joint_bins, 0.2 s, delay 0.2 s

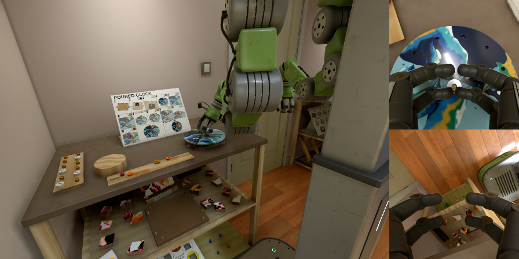R joints 37 -33 85 59 123 145 -64, 369 -416 925, 0 0 -100, -86 51 0, 30, tips 18 -23 131, 18 23 131, -18 23 131, -18 -23 131. L joints -33 -12 50 71 23 -144 -126, 469 99 890, 21 49 -85, 91 -41 0, 2, tips 18 11 129, 18 -7 128, -18 -9 127, -18 10 128. Torso joints 728. Base. Camera -230 537 1211, 81 -47 -34, -51 -86 -5

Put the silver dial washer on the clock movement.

128 128 128 128 128 128 128 60 128 128 128 128 128 128 128 128 128 128 128 128 128 128 128 128 128 128 128 25 128 129 128 128 127 128 128 127 127 128 131 128 128 128 128 128
